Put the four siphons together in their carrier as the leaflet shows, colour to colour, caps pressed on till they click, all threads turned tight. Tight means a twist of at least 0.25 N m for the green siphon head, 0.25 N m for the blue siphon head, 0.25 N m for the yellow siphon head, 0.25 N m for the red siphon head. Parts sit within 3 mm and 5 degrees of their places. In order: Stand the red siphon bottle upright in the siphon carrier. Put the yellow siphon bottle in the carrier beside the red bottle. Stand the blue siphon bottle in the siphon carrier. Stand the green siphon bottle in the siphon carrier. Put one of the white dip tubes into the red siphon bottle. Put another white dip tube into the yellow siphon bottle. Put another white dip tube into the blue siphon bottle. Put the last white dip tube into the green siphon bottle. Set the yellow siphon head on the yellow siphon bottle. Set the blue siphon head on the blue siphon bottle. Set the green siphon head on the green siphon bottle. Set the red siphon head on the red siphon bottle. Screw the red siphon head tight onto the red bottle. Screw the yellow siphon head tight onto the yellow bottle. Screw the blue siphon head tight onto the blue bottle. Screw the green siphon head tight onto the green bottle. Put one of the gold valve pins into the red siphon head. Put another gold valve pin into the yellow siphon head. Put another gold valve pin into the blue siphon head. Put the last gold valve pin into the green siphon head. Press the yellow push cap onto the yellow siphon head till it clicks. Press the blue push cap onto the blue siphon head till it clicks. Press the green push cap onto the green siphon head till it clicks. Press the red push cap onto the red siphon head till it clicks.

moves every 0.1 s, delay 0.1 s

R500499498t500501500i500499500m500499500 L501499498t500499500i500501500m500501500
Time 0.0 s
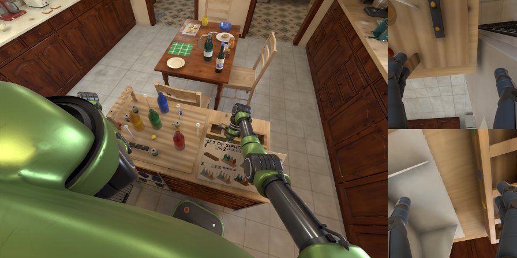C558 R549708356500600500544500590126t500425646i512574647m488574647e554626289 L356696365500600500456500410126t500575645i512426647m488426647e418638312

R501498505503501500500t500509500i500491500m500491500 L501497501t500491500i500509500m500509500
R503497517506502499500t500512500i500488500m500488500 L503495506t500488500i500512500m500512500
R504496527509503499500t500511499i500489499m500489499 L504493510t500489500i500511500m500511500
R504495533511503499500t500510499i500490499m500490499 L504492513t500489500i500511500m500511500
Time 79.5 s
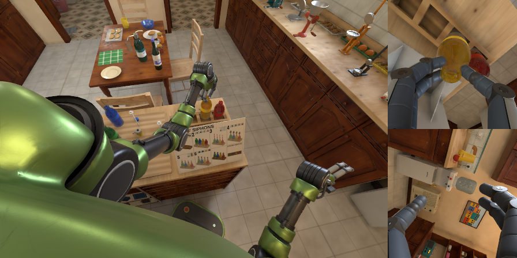C558 R648660293594524525512410541079t500451646i512548647m488548647e550657218 L516670413496600496570506571020t500519645i512483646m488482646e475635324

hold
hold
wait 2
L499497499
hold
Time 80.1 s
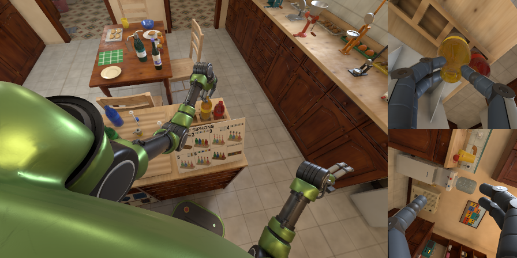C558 R648660293594524525512410541079t500451646i512548647m488548647e550657218 L516671413496600496570506571020t500519645i512483646m488482646e475635324

hold
L499497499
L499499499
L498501498499500500500
L499503498
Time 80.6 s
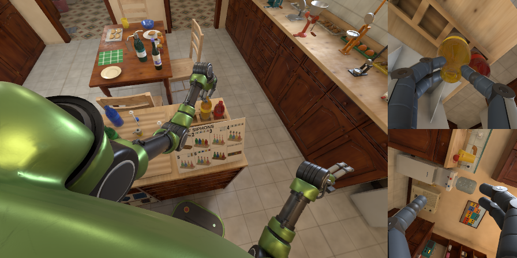C558 R648660293594524525512410541079t500451646i512548647m488548647e550657218 L516671413496600496570506571020t500519645i512483646m488482646e475635325

L499504498
L499504499
L499505499
L500505499
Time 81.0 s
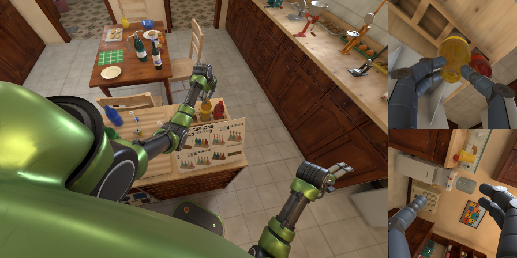C558 R648660293594524525512410541079t500451646i512548647m488548647e550657218 L516673413496600495570507571020t500519645i512483646m488482646e475635324

L500505498
L500504498
L500504498
L500504499
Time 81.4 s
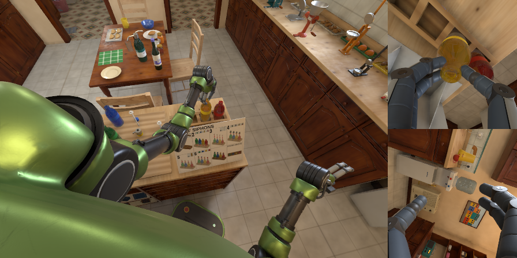C558 R648660293594524525512410541079t500451646i512548647m488548647e550657218 L516676413496600495570507571020t500519645i512483646m488482646e474636324

L500504499
L499505499
L499505499
L499505498
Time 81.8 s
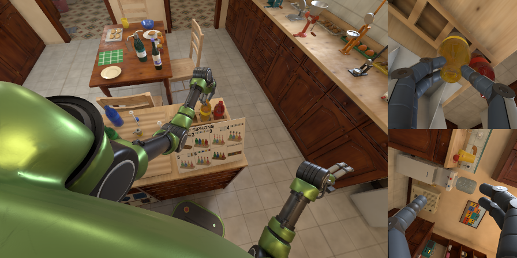C558 R648660293594524525512410541079t500451646i512548647m488548647e550657218 L516678413496600495570507571020t500519645i512483646m488482646e474636324

L500504498
L500504499
L500504499
L500505499
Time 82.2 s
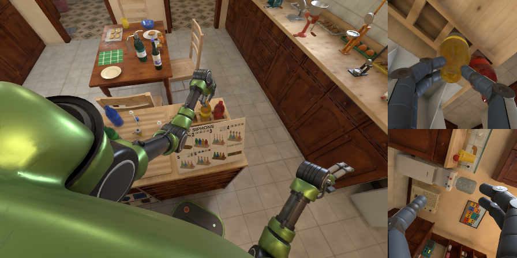C558 R648660293594524525512410541079t500451646i512548647m488548647e550657218 L516681413496600495570507571020t500519645i512483646m488482646e474636323

L499505498
L499505498
L499505498
L500505499
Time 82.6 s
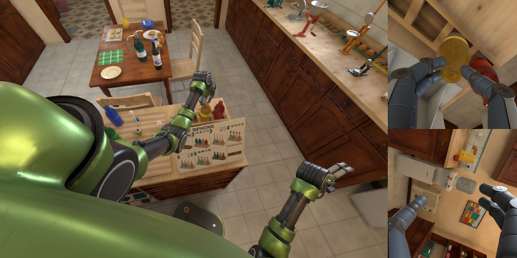C558 R648660293594524525512410541079t500451646i512548647m488548647e550657218 L516683413496600495570507571020t500519645i512483646m488482646e474637323

L500504499
L500503499
hold
hold
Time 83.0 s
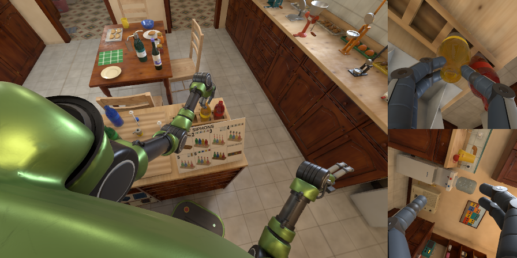C558 R648660293594524525512410541079t500451646i512548647m488548647e550657218 L516686413496600495570507571020t500519645i512483646m488482646e474637323

hold
L499500498t500487496i500510497m500513496
Lt500499500i500501500m500501500
Lt500501500i500499500m500499500
Lt500502500i500498500m500497500
Lt500503499i500497499m500497499
Lt500507500i500492500m500492500
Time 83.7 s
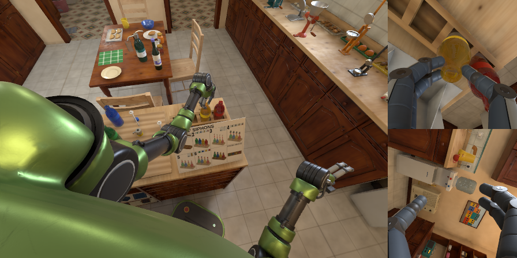C558 R648660293594524525512410541079t500451646i512548647m488548647e550657218 L516686413496600495570507571026t500523645i512480646m488479647e474637323

L500500499t500512500i500489500m500489500
Lt500508500
Lt500504500m500495500
hold
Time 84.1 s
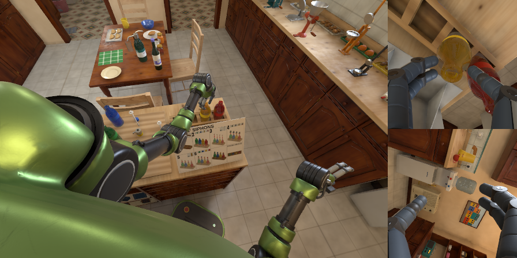C558 R648660293594524525512410541079t500451646i512548647m488548647e550657218 L516686413496600495570507571046t500533645i512470646m488469647e474637323

L499493499
L499481499501500500500
L494468499
L482459498
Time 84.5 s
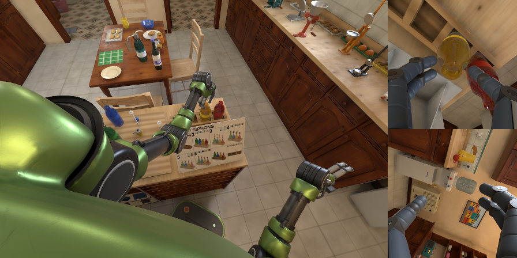C558 R648660293594524525512410541079t500451646i512548647m488548647e550657218 L516683413496600495570506571047t500533645i512469646m488469647e474637323

L465459497500498500500
L447469497500497500500
L435481496500497500500
L428490496500497500500
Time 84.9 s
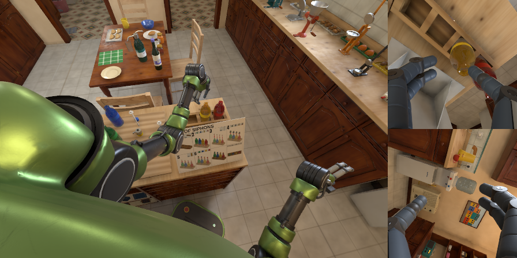C558 R647660293594524526512410541079t500451646i512548647m488548647e550657218 L504671413496600496569506572047t500533645i512469646m488469647e470638323

L425495496500497501500
L425497496499496501500
L425498496499496501500
L426498496500496500500
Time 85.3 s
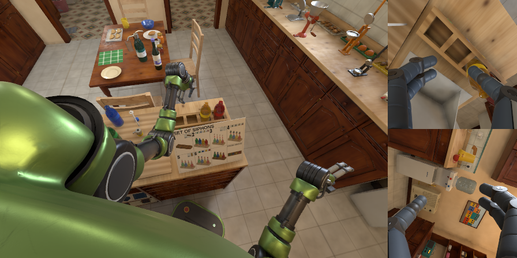C558 R648660293594524526512410541079t500451646i512548647m488548647e551657218 L481670412496600495566506575047t500533645i512469646m488469647e461641320

L425499497500497500500
L425499496500497500500
L425499496500497500500
L425498496500496500500
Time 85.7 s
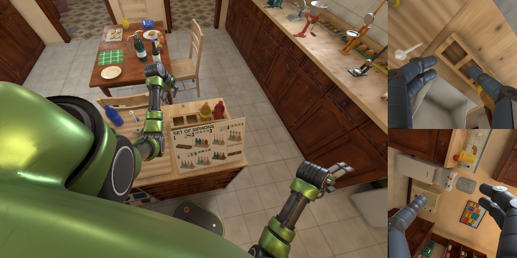C558 R648660293594524526512410541079t500451646i512548647m488548647e551657219 L457670411496600495563506577047t500533645i512469646m488469647e452643319

L426498496500496500500
L426498496500496501500
L426499496500496501500
L426499496
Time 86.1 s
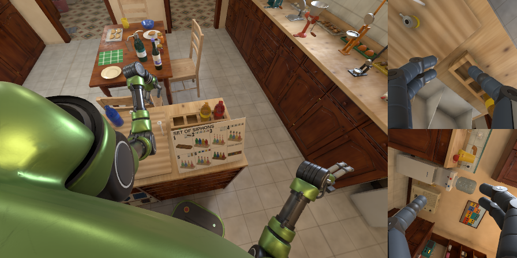C558 R648660293594524526512410541079t500451646i512548647m488548647e551657219 L433669410497600495560506580047t500533645i512469646m488469647e443642319

L425498496500497500500
L425498496500497500500
L425498495500496500500
L426498496500496501500
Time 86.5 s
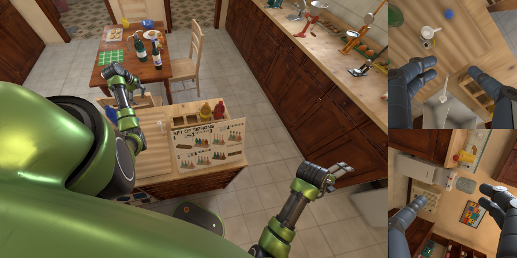C558 R648660293594524526512410541079t500451646i512548647m488548647e551657219 L409669409497600495557506582047t500533645i512469646m488469647e432639321

L426498496501496501500
L426498496501496501500
L426498495
L426498495500497500500
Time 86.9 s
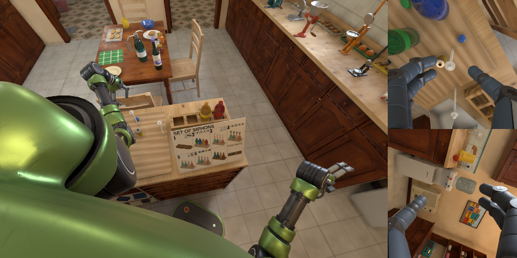C558 R648660293594524526512410541079t500451646i512548647m488548647e551657219 L385669408497600495553506585047t500533645i512469646m488469647e421633323

L429501495500497500500
L435507496500496500500
L449514496
L469521497
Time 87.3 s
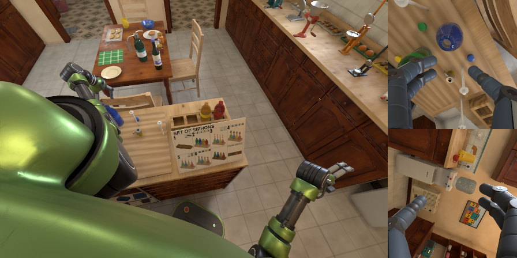C558 R648660293594524526512410541079t500451646i512548647m488548647e551657219 L362671407498600494550506586047t500533645i512469646m488469647e409623327

L486522497
L496515498
hold
hold
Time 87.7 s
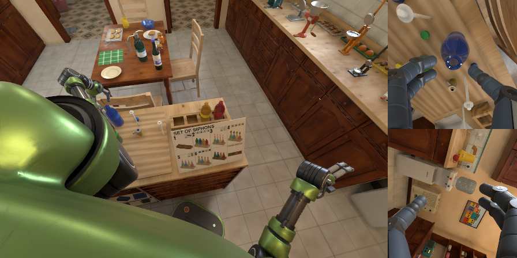C558 R648660293594524525512410541079t500451646i512548647m488548647e551657219 L357677407498600494549506587047t500533645i512469646m488469647e404618328

L501500498
hold
hold
hold
hold
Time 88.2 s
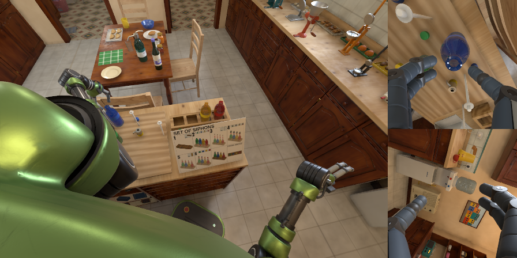C558 R648660293594524525512410541079t500451646i512548647m488548647e551657219 L357678407497600494549506587047t500533645i512469646m488469647e404618328

L502498499
hold
hold
L501499498
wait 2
L501507499500498500500
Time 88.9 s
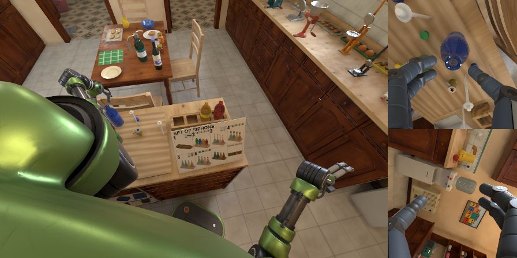C558 R648660293594524525512410541079t500451646i512548647m488548647e551657219 L357678407497600494549506587047t500533645i512469646m488469647e404618328

L501516500500496500500
L502522500
L501523499
L501517499
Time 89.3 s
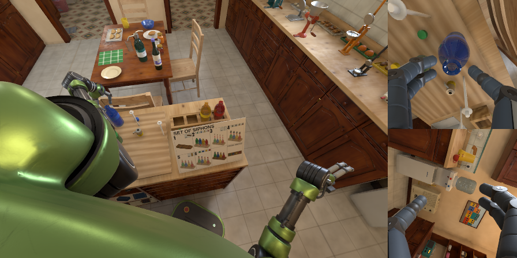C558 R648660293594524525512410541079t500451646i512548647m488548647e551657219 L357683407498600494546506588047t500533645i512469646m488469647e404618328

L501509498501500501500
hold
hold
hold
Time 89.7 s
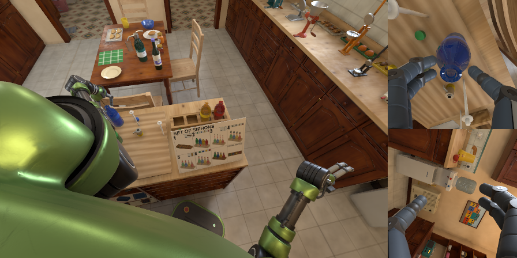C558 R648660293594524525512410541079t500451646i512548647m488548647e551657219 L357686407497600495546506588047t500533645i512469646m488469647e405618328

hold
Lt500496501i500504501m500505500
hold
Lt500495500i500505500m500505500
Lt500494500i500506500m500505500
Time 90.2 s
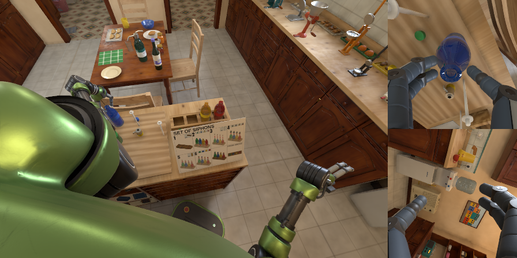C558 R648660293594524525512410541079t500451646i512548647m488548647e551657219 L357686407497600495546506588041t500530646i512471647m488472647e405618328

Lt500494500i500506500m500505500
Lt500495500i500505500m500505500
Lt500494500i500506500m500505500
Lt500494500i500506500m500505500
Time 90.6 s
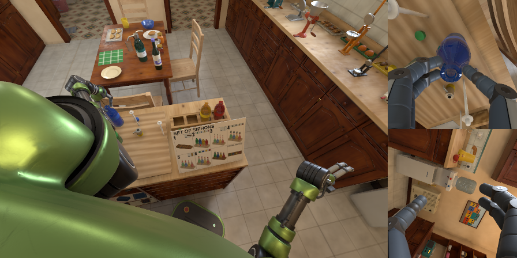C558 R648660293594524525512410541079t500451646i512548647m488548647e551657219 L357686407497600495546506588029t500523646i512478647m488477647e405618328

Lt500494500i500506500m500505500
Lt500500499i500501500m500505500
Lt500494498i500505498m500504499
Lt500484493i500512495m500510496
Lt500476489i500518493m500516493
hold
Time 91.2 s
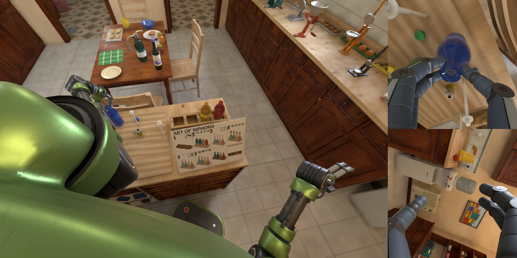C558 R648660293594524525512410541079t500451646i512548647m488548647e551657219 L357686407497600495546506588020t500519645i512482647m488483647e405618328

L500491499t500478491
L501479499t500479491
L509468505t500478490i500519492m500517493
L525462515t500476489i500521491m500519492
L541462525500501500500
